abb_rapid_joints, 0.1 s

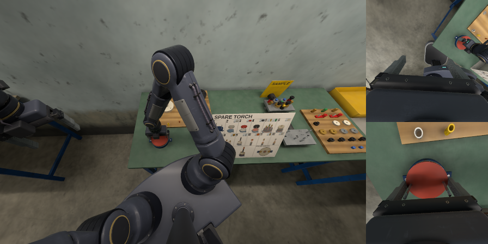R joints -26 51 -9 117 -32 23 80, 376 -73 49, 0 0 -100, -49 -87 0, 107. L joints -14 4 1 92 -19 89 16, 384 226 409, 0 0 -100, 0 -100 0, 110. Torso joints 587. Base. Head -32 59. Camera 31 -35 766, 44 -27 -86, -52 -85 0
T_ROB_R: MoveAbsJ [-26.0,50.5,-9.0,116.7,-32.0,23.1,80.1], vmax, fine, tool0;
T_ROB_R: g_MoveTo 107.0;
T_ROB_L: MoveAbsJ [-13.8,3.9,1.0,92.3,-19.4,89.3,16.0], vmax, fine, tool0;
T_ROB_L: g_MoveTo 110.0;
Set_torso [587.4];
Set_base [0.0,0.0,0.0];
Set_head [-31.6,58.9];

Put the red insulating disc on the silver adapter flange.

T_ROB_R: MoveAbsJ [-25.9,50.6,-8.9,116.7,-32.0,23.1,80.0], vmax, fine, tool0;
T_ROB_R: g_MoveTo 110.0;
Set_base [0.1,-0.1,0.0];
Set_head [-31.5,58.9];
